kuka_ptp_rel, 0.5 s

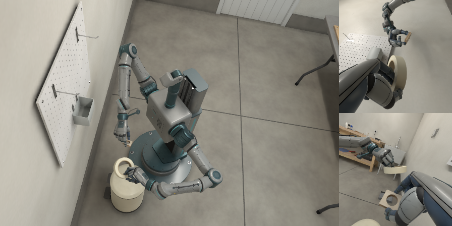R joints 167 37 43 133 -30 -13 21, 382 68 788, -2 46 -89, 72 63 30, 17, tips 16 20 122, 15 71 123, 7 32 70, -8 29 64, -17 31 56. L joints 128 100 67 115 -8 -62 -87, 481 254 791, 69 -45 -57, 17 86 -49, 12, tips 15 -35 120, 23 -62 122, 6 -63 122, -8 -29 64, -17 -31 56. Torso joints 434. Camera 819 780 2377, -40 -40 -83, -83 54 14

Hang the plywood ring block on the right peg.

R: PTP_REL {A1 1.54, A2 12.49, A3 12.99, A4 -5.71, A5 -18.46, A6 -22.98, A7 33.14}
R: GRIP(2.3)
R: SET_thumb({thumb_x 0.8, thumb_y 2.0, thumb_z -0.1})
R: SET_index({index_x 1.0, index_y -1.8, index_z 0.0})
L: PTP_REL {A1 4.91, A2 -1.52, A3 6.03, A4 1.34, A5 -0.43, A6 9.50, A7 5.17}
L: GRIP(0.0)
L: SET_thumb({thumb_x -1.3, thumb_y 0.0, thumb_z -1.0})
